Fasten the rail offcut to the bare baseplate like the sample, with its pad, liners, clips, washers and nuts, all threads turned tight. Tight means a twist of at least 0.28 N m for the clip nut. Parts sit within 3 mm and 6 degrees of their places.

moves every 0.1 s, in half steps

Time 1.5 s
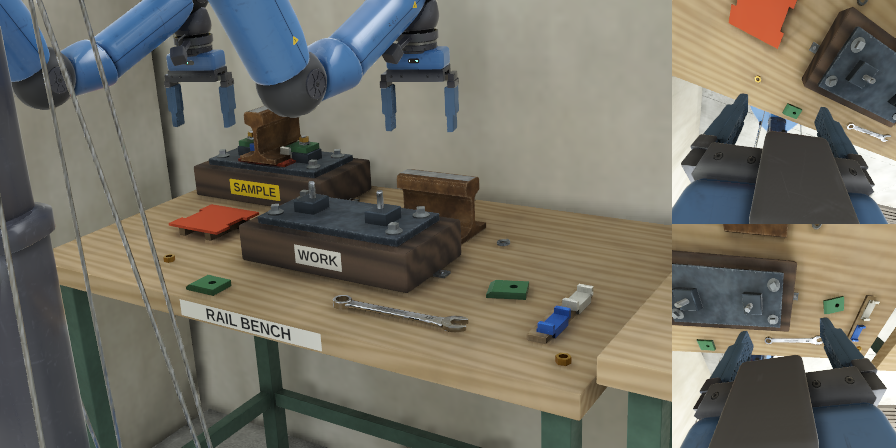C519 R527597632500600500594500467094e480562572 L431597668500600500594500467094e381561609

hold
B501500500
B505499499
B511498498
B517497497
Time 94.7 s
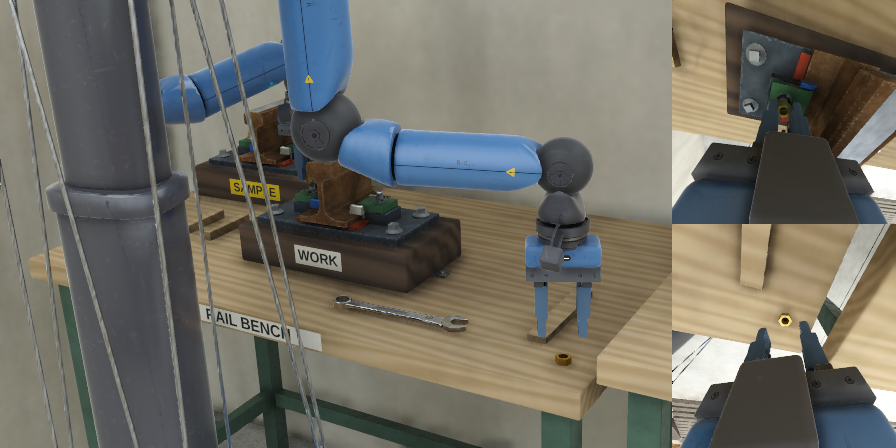C519 R567649540500600500599500483042e491577563 L478624660499600500587501450018e412574616

hold
R500504500
hold
hold
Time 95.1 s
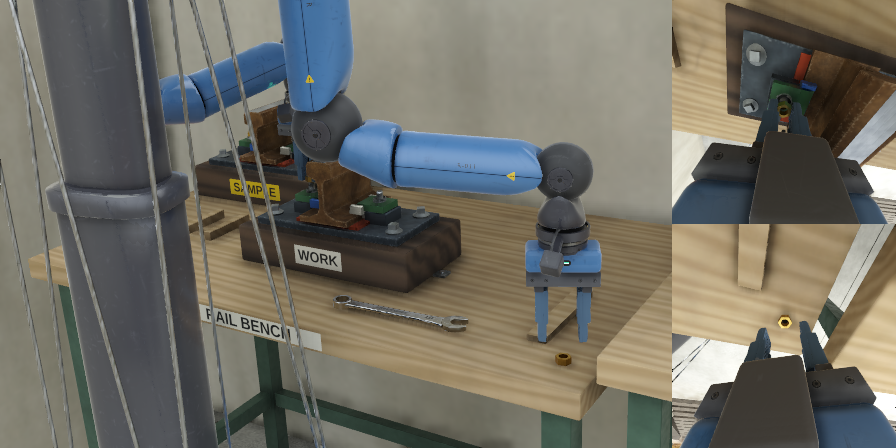C519 R567650540500600500599500483042e492577563 L478624660499600500587501450018e412574616

R500510500500484500500 L500502500
R501522498500466500500 L502504501
R503530500500460500500 L500508503
R503534500500462500500 L499508502
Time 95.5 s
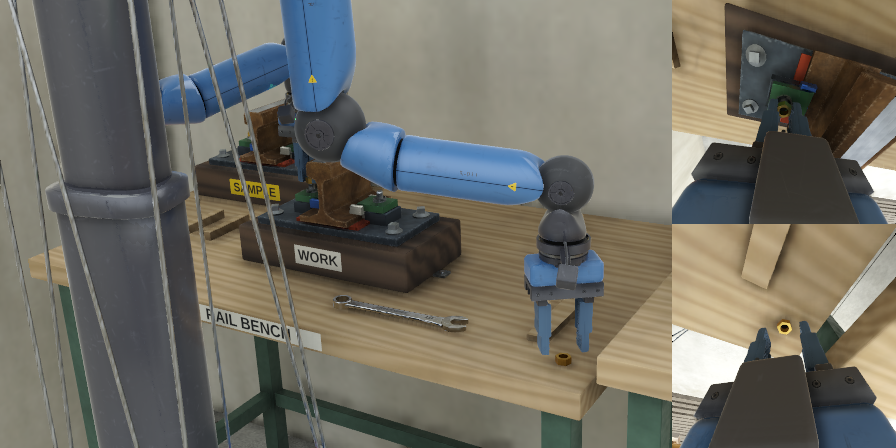C519 R567654540500600500600500503042e493577563 L478624661499600500587501450018e413574617

R500528500500478500500 L500510500
R500518500500494500470
R500508500 L502502501
hold
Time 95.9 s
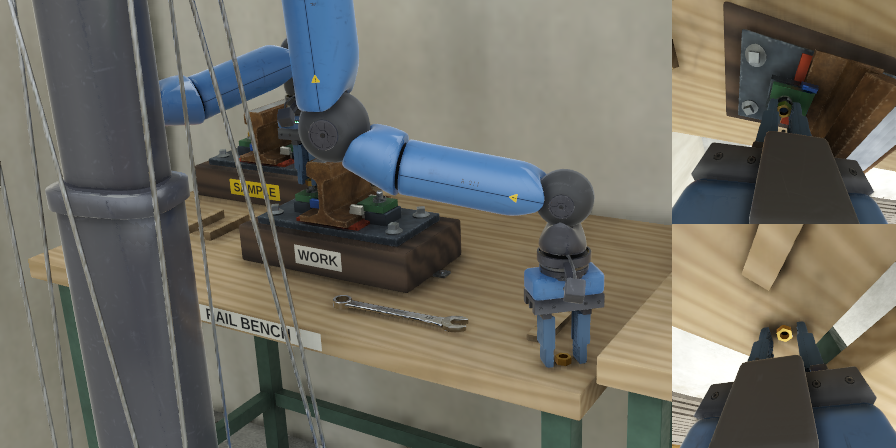C519 R567659540500600500599500513035e494577563 L478626660499600500587501450018e412574616

hold
hold
hold
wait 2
R500484503
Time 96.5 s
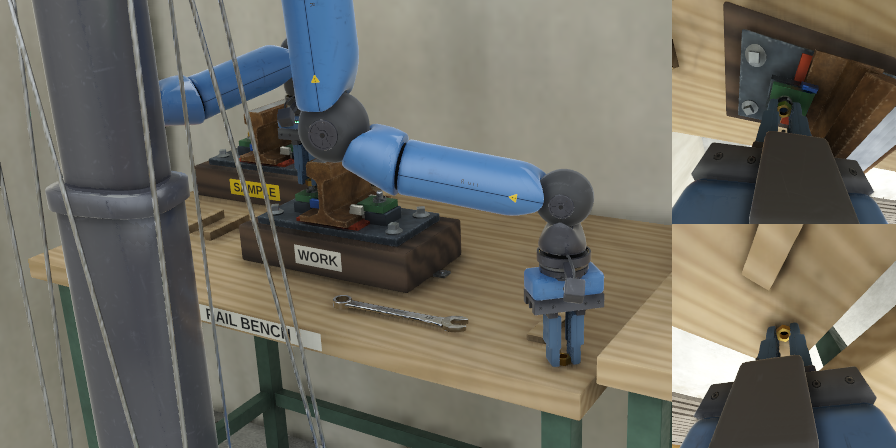C519 R567659540500600500599500513018e494577563 L478626660499600500587501450018e412574616

R499470507500496500500
R494460533500478503500
R489456565498460506500
R482458593498444509500
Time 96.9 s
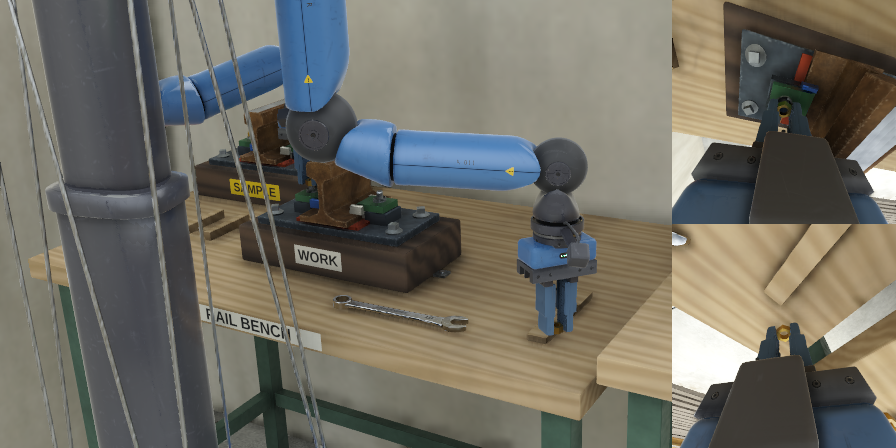C519 R565649550498600498594503534018e490577564 L478626660499600500587501450018e412574616

R478464608500434510500
R474466612503430510500
R469466613504428508500
R461468612504428508500
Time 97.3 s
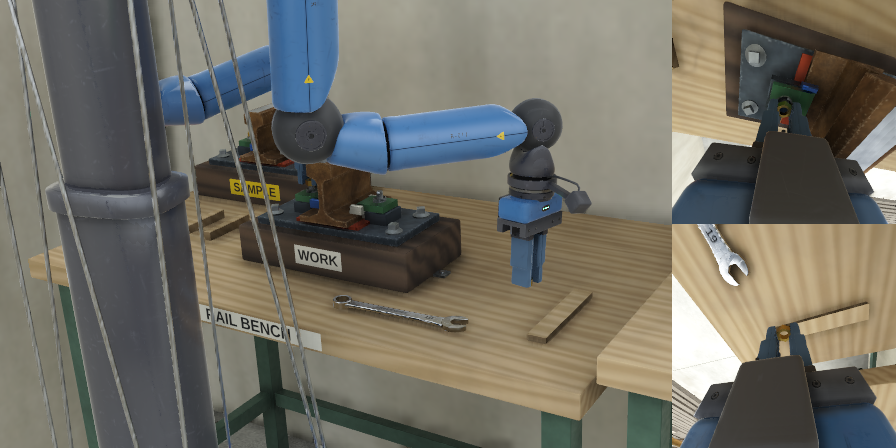C519 R559641574493600495563508577018e485576562 L478626660499600500587501450018e412574616

R455468610507428508500
R449468608508428506500
R445468604508428506500
R437468598507428503500
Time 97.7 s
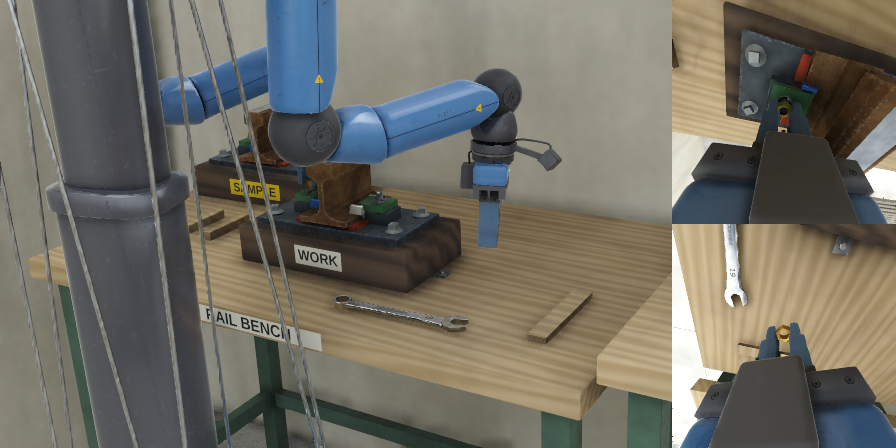C519 R547634597492600495513506599018e485576558 L478626660499600500587501450018e412574616

R431468596509428502500
R424470593510430500500
R422470588508430499500
R422470588507430498500
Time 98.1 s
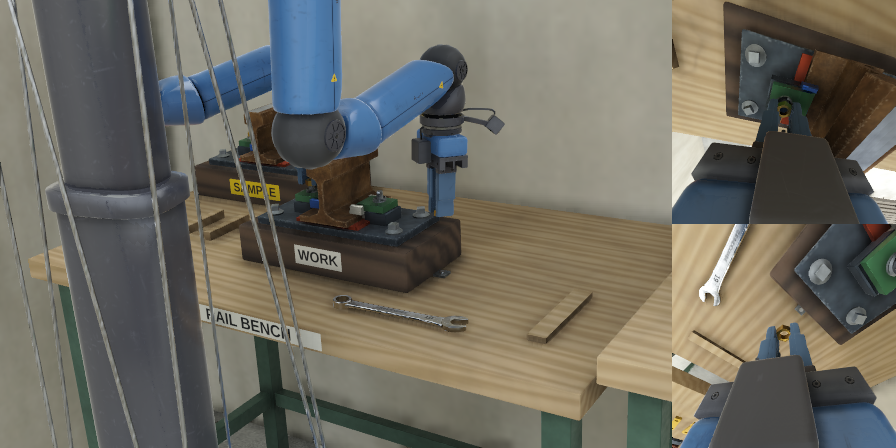C519 R533628614495600496467502594018e486576554 L478626660499600500587501450018e412574616

R422468588507430498500
R420468587507430498500
R423472584507434498500
R435486568504448498500
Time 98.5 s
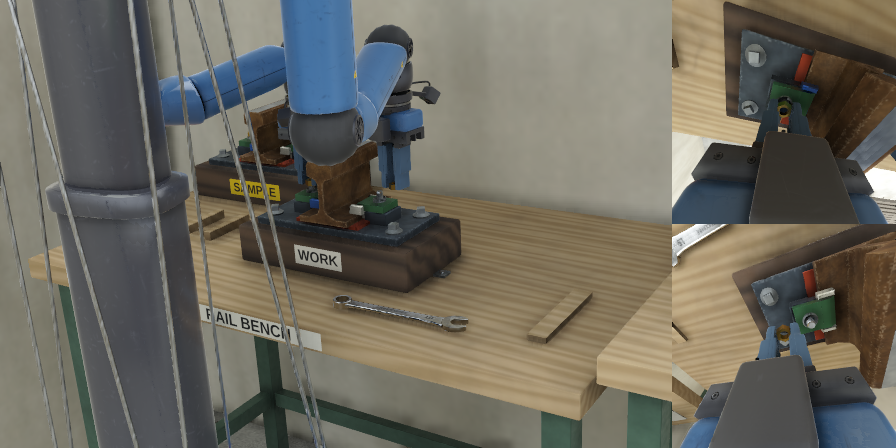C519 R514621634500600499421500561018e492576558 L478626660499600500587501450018e412574616

R452500551501464498500
R473510530502480501500
R490516513
R499512504
